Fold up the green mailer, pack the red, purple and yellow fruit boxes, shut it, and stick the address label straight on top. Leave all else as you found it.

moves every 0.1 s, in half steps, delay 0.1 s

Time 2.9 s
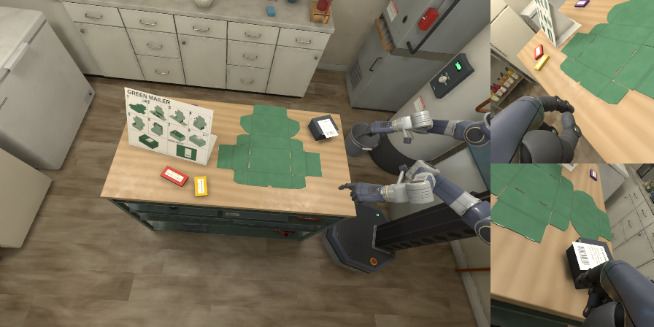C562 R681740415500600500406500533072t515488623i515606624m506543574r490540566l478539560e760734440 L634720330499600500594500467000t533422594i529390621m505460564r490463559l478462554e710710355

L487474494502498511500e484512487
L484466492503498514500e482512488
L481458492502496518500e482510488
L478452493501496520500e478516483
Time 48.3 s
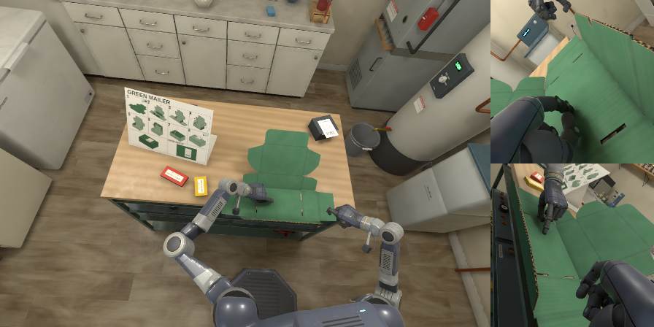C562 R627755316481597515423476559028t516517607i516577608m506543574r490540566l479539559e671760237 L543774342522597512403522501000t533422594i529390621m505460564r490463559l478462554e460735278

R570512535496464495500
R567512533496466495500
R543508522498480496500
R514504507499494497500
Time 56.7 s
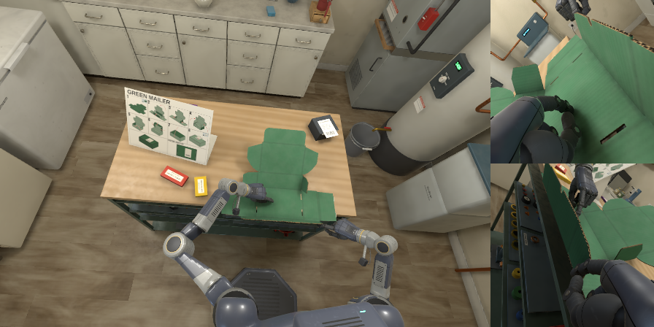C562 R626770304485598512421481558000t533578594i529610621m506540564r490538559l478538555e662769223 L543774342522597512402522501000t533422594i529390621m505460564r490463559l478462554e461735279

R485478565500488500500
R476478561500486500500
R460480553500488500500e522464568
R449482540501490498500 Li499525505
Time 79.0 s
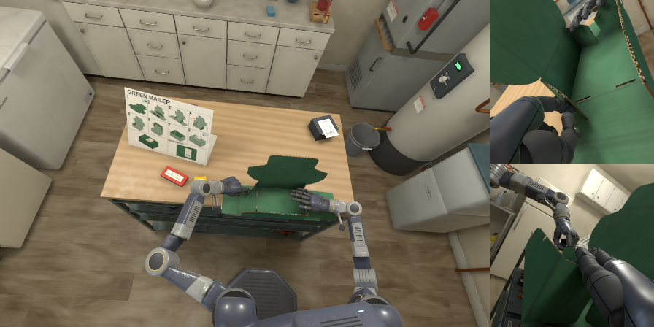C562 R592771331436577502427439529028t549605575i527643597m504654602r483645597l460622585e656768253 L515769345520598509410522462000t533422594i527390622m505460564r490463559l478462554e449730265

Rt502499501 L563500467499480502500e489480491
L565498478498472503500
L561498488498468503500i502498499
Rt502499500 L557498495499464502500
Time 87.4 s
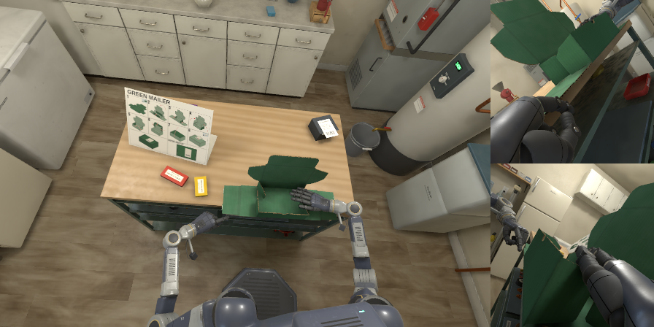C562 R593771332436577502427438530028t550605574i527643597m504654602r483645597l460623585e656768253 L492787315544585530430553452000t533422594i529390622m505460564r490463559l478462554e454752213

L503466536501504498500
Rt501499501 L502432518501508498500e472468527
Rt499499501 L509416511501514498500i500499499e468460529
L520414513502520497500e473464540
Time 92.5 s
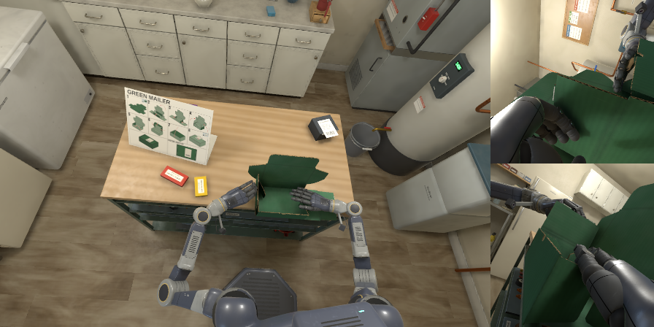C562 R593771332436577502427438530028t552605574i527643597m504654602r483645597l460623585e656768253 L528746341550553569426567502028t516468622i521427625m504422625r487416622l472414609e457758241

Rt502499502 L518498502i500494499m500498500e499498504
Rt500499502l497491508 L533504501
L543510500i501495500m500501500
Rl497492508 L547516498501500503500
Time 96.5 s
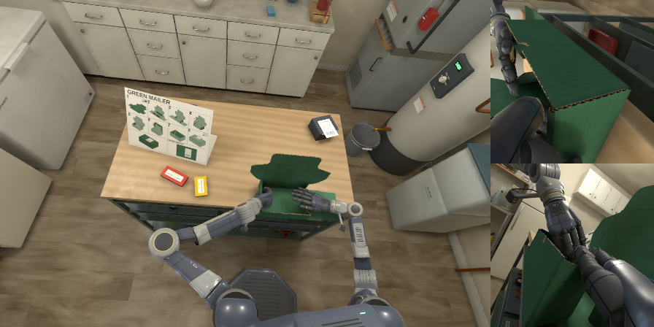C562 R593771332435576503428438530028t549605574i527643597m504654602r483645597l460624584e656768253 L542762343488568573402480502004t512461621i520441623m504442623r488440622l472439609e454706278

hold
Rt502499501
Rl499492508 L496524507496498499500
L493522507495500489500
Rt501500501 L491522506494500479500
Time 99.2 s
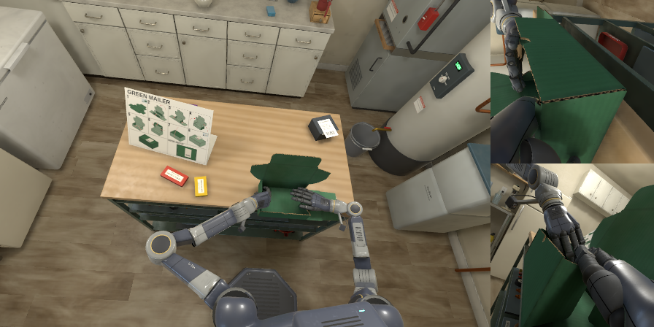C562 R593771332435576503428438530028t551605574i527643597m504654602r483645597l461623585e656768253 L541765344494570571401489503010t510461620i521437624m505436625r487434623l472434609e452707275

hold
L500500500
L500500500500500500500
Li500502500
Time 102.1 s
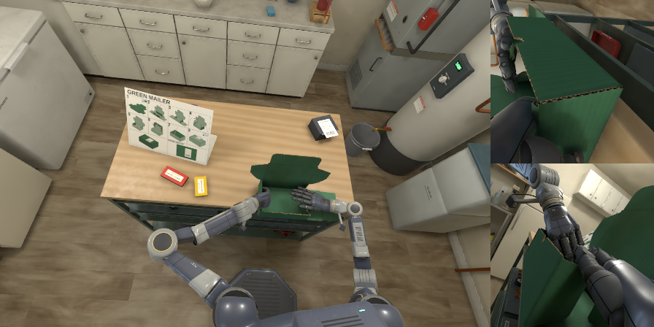C562 R593771332436576503428438530028t551605575i527643597m504654602r483645597l460624584e656768253 L541765344494570571401489503003t515456623i521437624m503438624r487439622l473439609e452707275

Rl498491509 L496494499499500476500i499513496m501510496r501507498
L496494499501500477500
L496494499502502475500
L494494501503502478500i500510496l500503499
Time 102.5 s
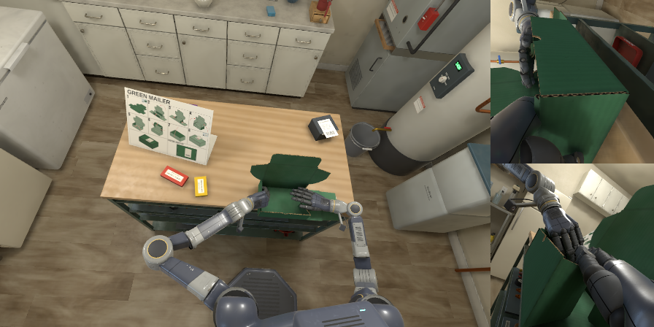C562 R593771332436576503428438530028t550605574i527643597m504654602r483645597l460623585e656768253 L541765344505572569400505502003t515457623i521439624m504438625r488437623l473436609e449710270

L496494502504500486500t505469482
Rl498490510 Li500508497r500508497l499504499
hold
Li499507497m500509496
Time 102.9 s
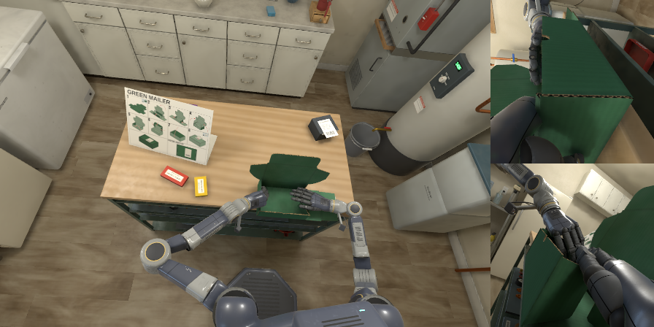C562 R593771332436577503427438529028t550606574i527643597m504654602r483645597l461623585e656768253 L540765344510572569401513501004t515458624i521440624m504438625r488437623l474434609e447711268

Lt506468482
hold
Rt502499500l497490509 L501494498505502496500e496506492
L502496497505502503500e501482506
Rl497491509 L502498497506502513500
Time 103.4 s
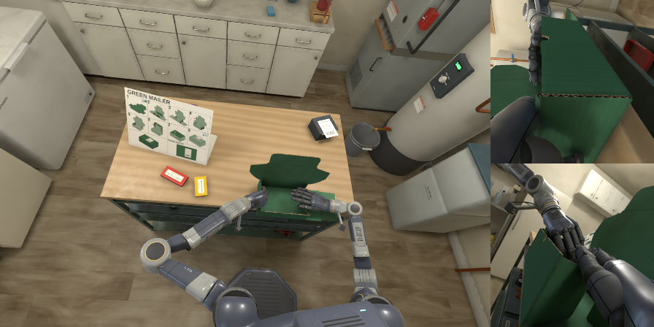C562 R593771332436577503427438529028t550605574i527643597m504654602r483645597l461622586e656767253 L540765344510572569401512501004t515458623i520440624m504438625r487437623l473434609e447710268

Rt501499501 L502500497504502515500r501509496
Rl497491509 L501502498506502513500t506469483l499503500
Rl497491509 L501508498504500508500i500509497
L500514500l499502500
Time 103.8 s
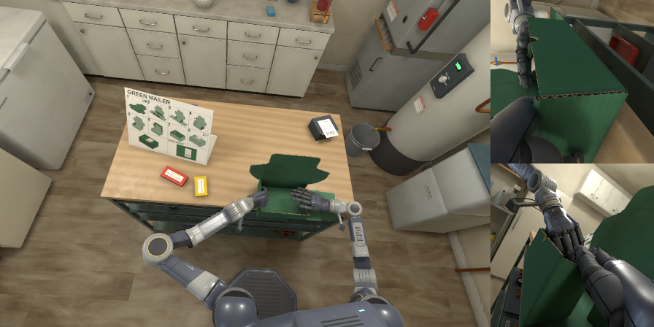C562 R593771332436577503427438529028t550605574i527643597m504654602r483645597l460623585e656768253 L540765344502571570400500503003t515457623i520439624m504438625r488438622l473437609e450705272

L500518500
L500522500
L500522500t505468482i500512496r500505498l501501500
hold
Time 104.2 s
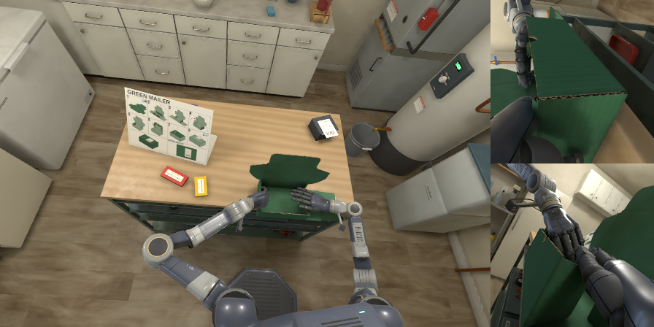C562 R593771332436577503427438529028t549605574i527643597m504654602r483645597l460623585e656768253 L540765344502571570400501502003t514457623i521439624m504439625r488438622l472438609e450706272

Rl498492508
L500522500
Rt501500500 L500524500
Rl498491508 L500530500503502509500
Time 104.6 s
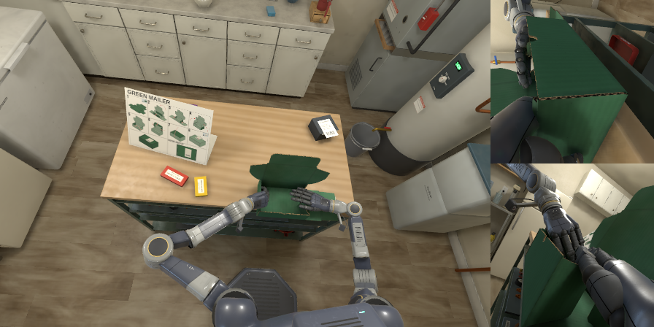C562 R593771332436577503427438530028t549605574i527643597m504654602r483645597l460623585e656768253 L540765344502572570400501502003t514458623i521440624m504439625r487438622l473438609e450706272

Rl498491509 L500532500503502514500
L500532500503500509500
Rt502499501
hold
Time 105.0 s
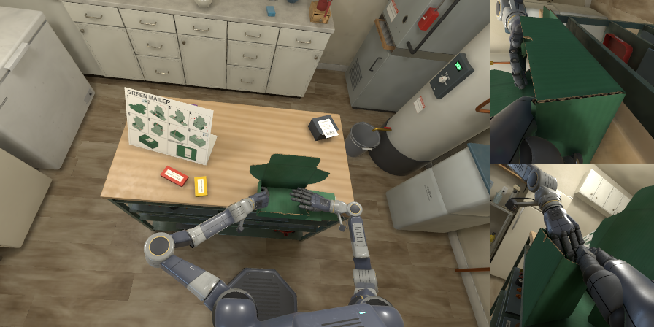C562 R593771332436577503427438530027t549606574i527643597m504654602r483645597l460623585e656768253 L540765344499571570400497502003t513458623i521439624m503439624r487439621l473439609e451706273

hold
Rt501499501 L499538502
L500542500
L499542502
L499542502
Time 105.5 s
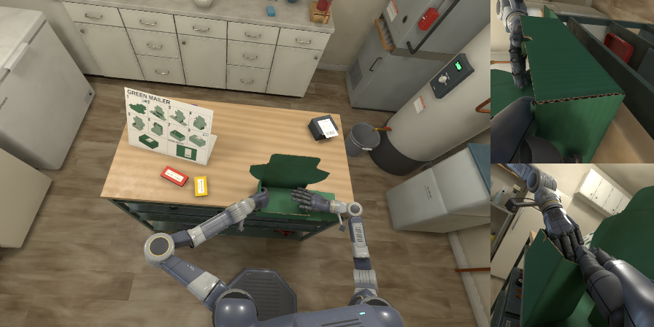C562 R593771331436577503427438530028t550606574i527643597m504654602r483645597l460623585e656768253 L540766344499571570400497501003t512458623i521440624m503439624r487439621l473439609e451707273

hold
Rl499491509
Lt506474488i500508497m501506498r501503499
L501534503506502509500t502491497i500503499m500502499r500501500
L501528503506502513500t500501500i500499500m500499500r500499500l500499500
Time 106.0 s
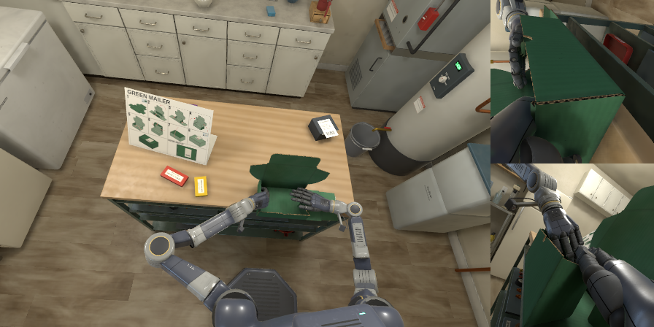C562 R593771331436577503427438530028t550606574i527643597m504654602r483645597l460623585e656768253 L540766343499572569400497501003t511458623i521440624m504439624r487439621l473439609e451707274

L501520506506502513500t501501500i500498500m500497500r500497500l500497500
Rl499491509 L501512506508502513500t502501499i500496500m500496500r500495500l500496500
Rt501499501 L500504507508502513500t502501499i500495500m500495500r500495500l500495500
L501498506507502512500t504508500i500495501m500497501r500497500l500496500
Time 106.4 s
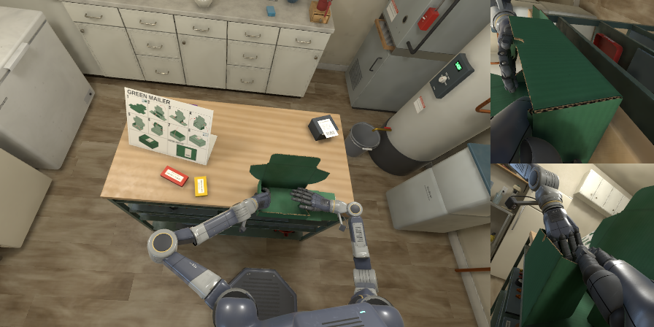C562 R593771332436577503427438530028t550606574i527643597m504654602r483645597l461623585e656768253 L541767343493572569401488502011t510464624i521438624m504437624r487437621l473436609e453706276

L502492504505502511500t505510500m500499501
L503490502505500511500t504508501i500498502
L502492501i500498501
Lt500496500r500503501l500503500
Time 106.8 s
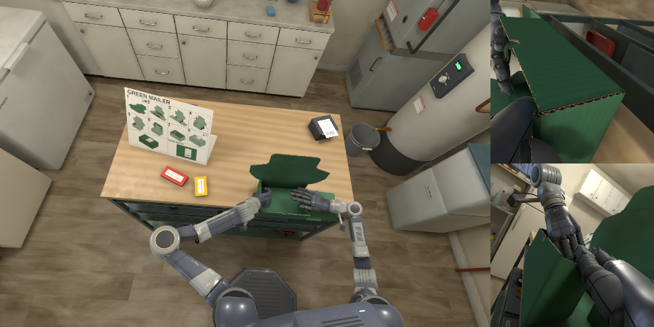C562 R593771332436577503427438529028t550605574i527643597m504654602r483645597l461623585e656768253 L541765344488570571402480503025t515473624i521431625m504434625r487434621l473432609e455704278

Lt500490499i500503499m500501500
Rl497491508 Lt500492499l500502500
Lt500498499i500502499
Lt500501500i500503500r500502500l500502500
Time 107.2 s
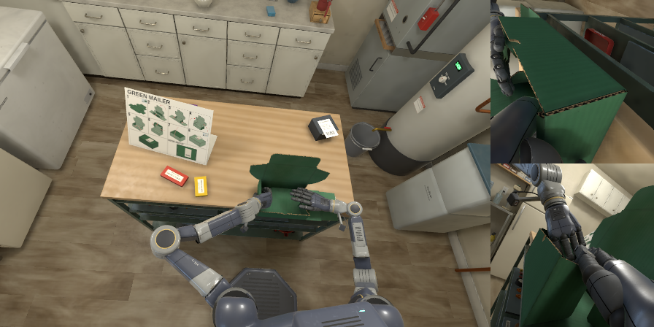C562 R593771332436577503427438529028t550605574i527643597m504654602r483645597l461622586e656768253 L541765344487569571402480502018t515466624i521431625m504435625r487436622l473435609e455704279

L497502501t500501500m500501500e498490499
Lt500499500l500501500e498490499
Lt500500501i500502499
Rl497493507 Lt500506501i500503500m500499500r500495500l500495500
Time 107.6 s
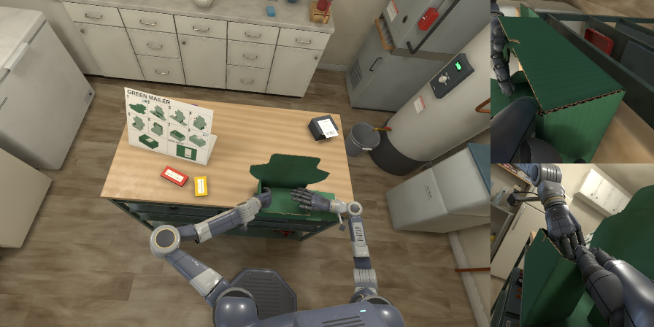C562 R593771332436577502427438530028t550605574i527643597m504654602r483645597l461622586e656767253 L541765344487569571402480502018t515467623i521432626m504435625r487438622l473437609e455703278

Li500503500
Li500504500
Rl497492508 L500502500t500495500i500500499m500505500r500506500l500505500
Lt500495500r500506500l500505500
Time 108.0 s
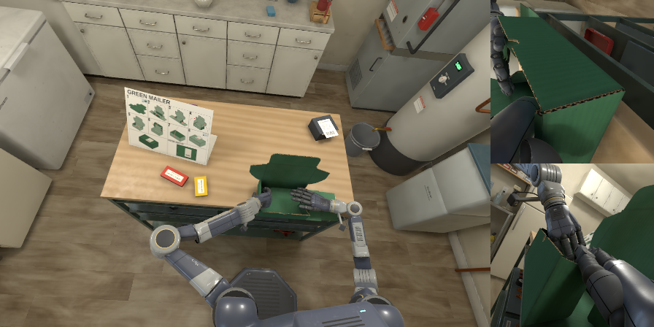C562 R593771332436577502427438530028t550605574i527643597m504654602r483645597l461623585e656767253 L541765344487569571402480502023t515472624i521433626m504434625r487434622l472432609e455703278

Rl496492508 Lt500495500i500499500m500505500r500506499l500505500
Lt500496500m500500499r500506499l500505500
Lt500496500i500499500r500506500l500505500
Lt500496500r500502500l500505500
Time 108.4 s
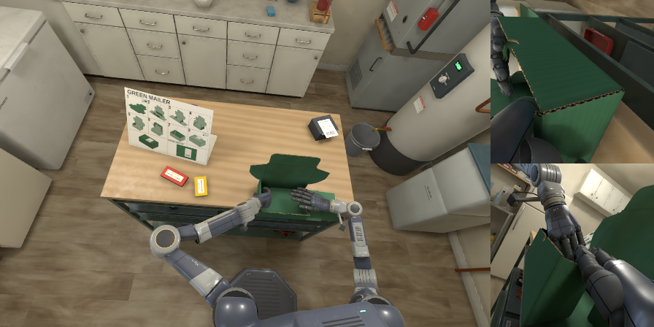C562 R593771332436577502427438530028t550605574i527643597m504654602r483645597l460623585e656767253 L541765344487569571402480502016t515466624i521432626m503437626r487441621l472438609e455703278

Lt499500500i500501500r500498500l500502500
Lt501488495i500508498m501504499l500496500
Rl497491509 Lt503475488i499515496m501508497
Lt505467483i499519494m501511496
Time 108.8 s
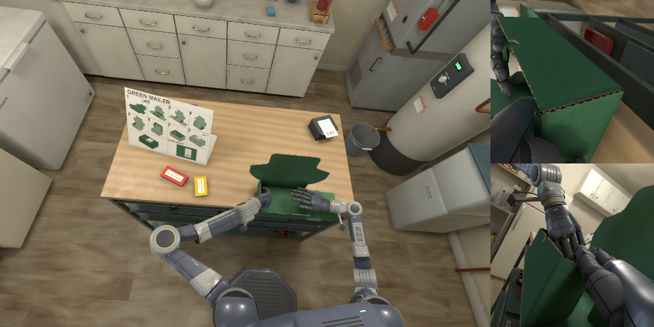C562 R593771332436577502427438529028t550605574i527643597m504654602r483645597l460623585e656767253 L541765344487569571402479502012t515462624i521433625m504437625r487441622l472442609e455703278

Lt504475487i499512496m500508497r501501499
Lt504473485i500514495m500509496
Lr500502499
Lt504472485i499515495m501510496r500504498l500501500
Rl498490509
hold
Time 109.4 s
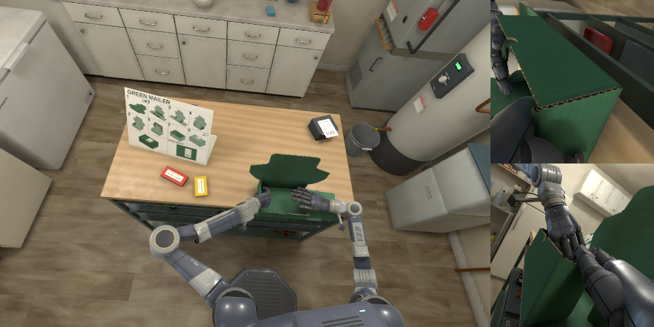C562 R593771332436577503427438529028t550605574i527643597m504654602r483645597l460623585e656767253 L540765344487569571402479502004t516458622i521438624m504440624r487442621l472438609e454703278

Rl498491509
Rl498491509
Rl498491509
Rl498491509 L506498499499500494500
L503498499499500483500
L501496498501502474500
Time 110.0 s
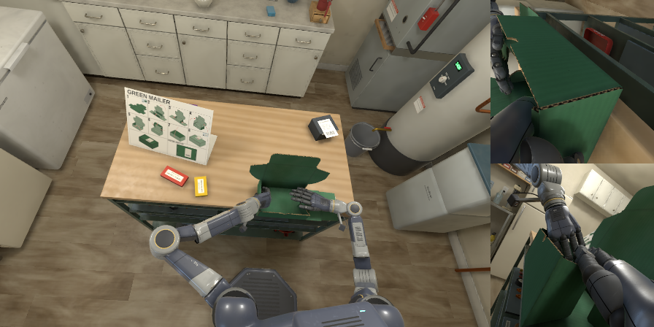C562 R593771332436577503427438529028t550605574i527643597m504654602r483645597l460623585e656767253 L540765344488569571402481502003t516458622i520438624m505440624r487442621l472439609e454703278

L498496499500500471500
Rl498491509 L498496499499500473500
L498494499499500476500
L498494499501502477500i500512496m500511495l501502499e484512477
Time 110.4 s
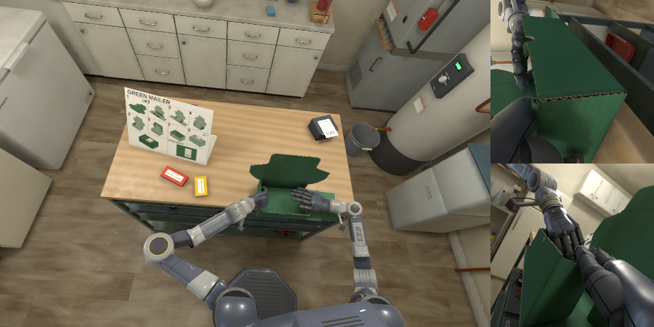C562 R593771332436577503427438529028t550605574i527643597m504654602r483645597l460623585e656767253 L540765344501571570400500502003t515458623i520440624m505439625r487439621l472439609e450707272

L498494499504502476500
L497494501503500481500
Li500509496l500504499e491520484
Re498504503 L500494500504502493500
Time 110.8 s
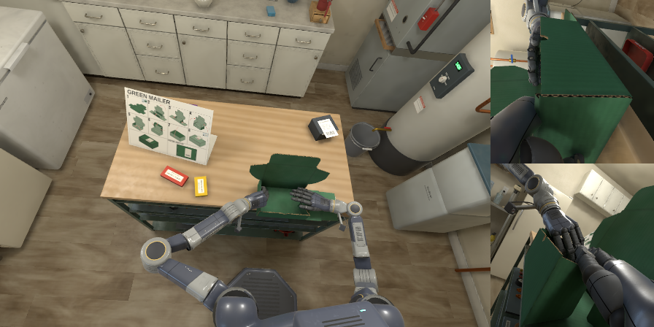C562 R593771332436577503427438529028t550605574i527643597m504654602r483645597l461623585e656768253 L540765344510572569401513501004t515459623i520441624m505440625r487438622l473436609e448709269

Le494512491
Ll499505499
hold
hold
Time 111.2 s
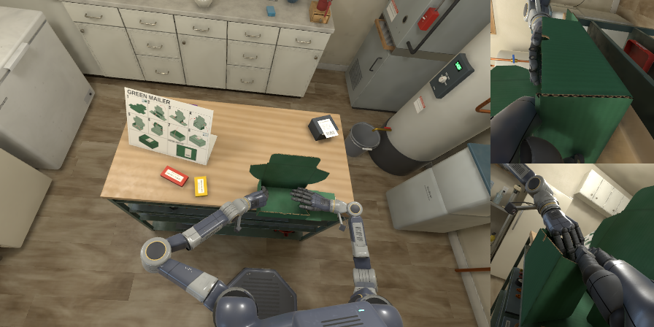C562 R593771332436577503427438529028t550605574i527643597m504654602r483645597l461623585e656769253 L540765344511572569401513502004t515459623i521441624m505440625r487438622l473435609e448708269

Li500508497r501508497
L499496497506500499500
L499498497506502506500l499505499
L501500498504502512500t505471485
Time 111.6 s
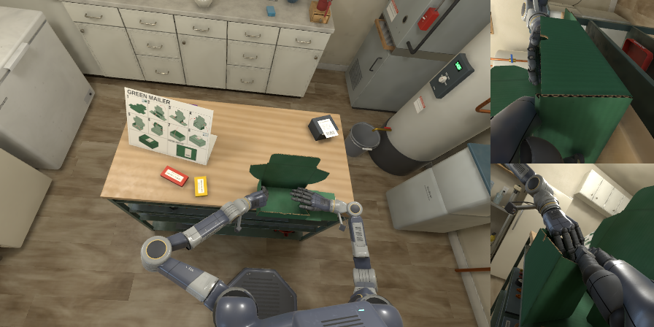C562 R593771332436577503427438529028t550605574i527643597m504654602r483645597l461623585e656769253 L540765344509571569401511502004t515459623i521441624m505440625r488438622l473436609e448706270

L501502498504500515500
L498506499504500512500
L498510499503500507500
Rl497490508 L498516499
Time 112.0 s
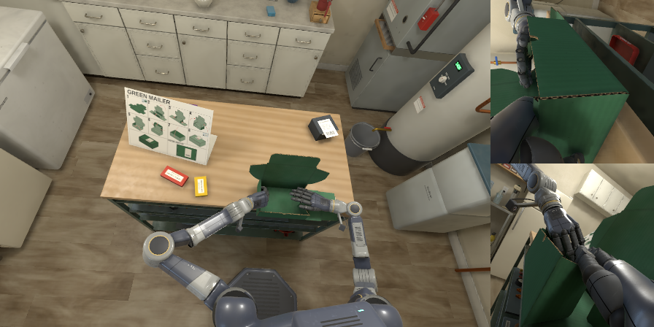C562 R593771332436577503427438529028t550605574i527643597m504654602r483645597l461623585e656769253 L540765344502571570400501502003t515458623i521440624m505440625r488439621l472439609e451702273

L498522499
Rl497491508 L498524499
Lt505470483i499513495m500508496r500504499l501502500
Rl497493507
